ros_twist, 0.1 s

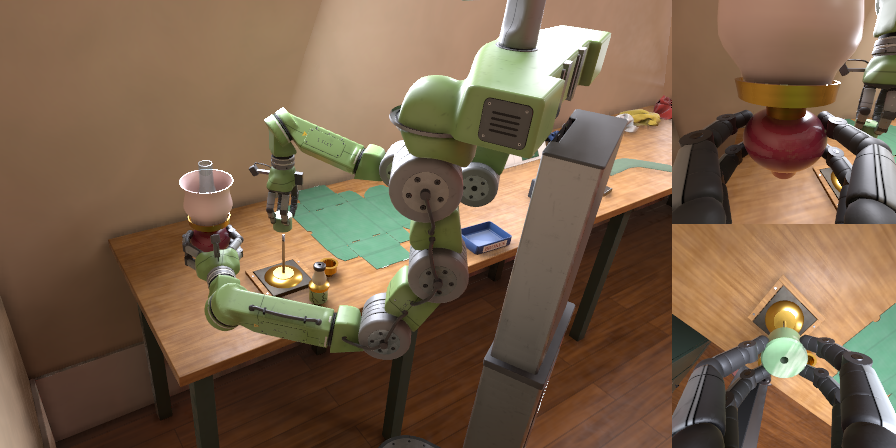R 569 -76 217, 0 0 -100, 32 -95 0, 32, tips 19 -23 145, 18 25 145, -18 23 145, -18 -23 145. L 592 173 264, 78 -63 1, -63 -78 0, 71, tips 19 45 147, 18 -43 146, -18 -41 147, -18 43 147. Base. Camera -195 954 972, 43 -74 -52, -85 -53 5

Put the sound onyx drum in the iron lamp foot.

right_twist: {linear: {x: 0.005, y: 0.001, z: -0.003}, angular: {x: 0.00, y: 0.00, z: 0.00}}
right_gripper: {position: 0.017}
right_thumb: {thumb_x: 0.000, thumb_y: 0.000, thumb_z: 0.000}
right_index: {index_x: 0.000, index_y: 0.000, index_z: 0.000}
right_middle: {middle_x: 0.000, middle_y: 0.000, middle_z: 0.000}
right_ring: {ring_x: 0.000, ring_y: 0.000, ring_z: 0.000}
left_twist: {linear: {x: 0.005, y: 0.001, z: -0.003}, angular: {x: 0.00, y: 0.00, z: 0.00}}
left_gripper: {position: 0.057}
left_thumb: {thumb_x: 0.000, thumb_y: 0.000, thumb_z: 0.000}
left_index: {index_x: 0.000, index_y: 0.000, index_z: 0.000}
left_middle: {middle_x: 0.000, middle_y: 0.000, middle_z: 0.000}
left_ring: {ring_x: 0.000, ring_y: 0.000, ring_z: 0.000}
cmd_vel: {linear: {x: 0.000, y: 0.000}, angular: {z: 0.00}}
